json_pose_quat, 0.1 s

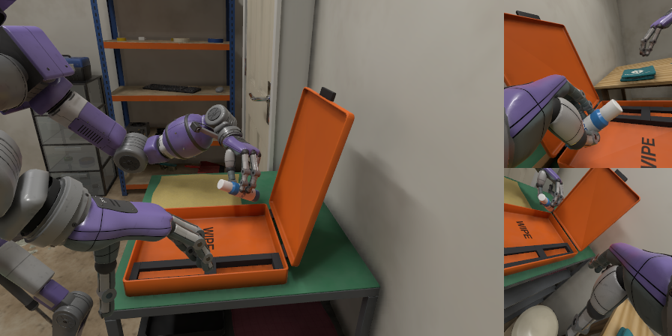R 570 -238 162, 17 4 -99, 69 71 15, 96, tips 15 -12 123, 21 106 124, 4 106 125, -13 107 122. L 615 128 106, 9 -57 -82, -73 52 -44, 24, tips 15 -24 124, 24 -64 126, 6 -64 126, -10 -43 56. Base. Camera 725 -522 448, -12 91 -40, 99 14 2
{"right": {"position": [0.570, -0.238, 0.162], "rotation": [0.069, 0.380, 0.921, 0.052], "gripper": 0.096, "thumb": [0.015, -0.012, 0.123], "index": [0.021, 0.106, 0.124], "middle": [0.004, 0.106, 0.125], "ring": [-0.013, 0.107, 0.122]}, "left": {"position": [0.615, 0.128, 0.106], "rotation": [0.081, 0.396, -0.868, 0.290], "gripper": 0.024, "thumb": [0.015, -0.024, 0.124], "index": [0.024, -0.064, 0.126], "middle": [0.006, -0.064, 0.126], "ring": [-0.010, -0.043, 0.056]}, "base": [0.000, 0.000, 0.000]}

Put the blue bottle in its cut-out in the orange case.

{"right": {"position": [0.570, -0.238, 0.163]}, "left": {"position": [0.623, 0.098, 0.107], "rotation": [0.046, 0.349, -0.903, 0.246], "gripper": 0.010, "thumb": [0.016, -0.043, 0.119], "index": [0.023, -0.053, 0.123], "middle": [0.005, -0.056, 0.122]}}
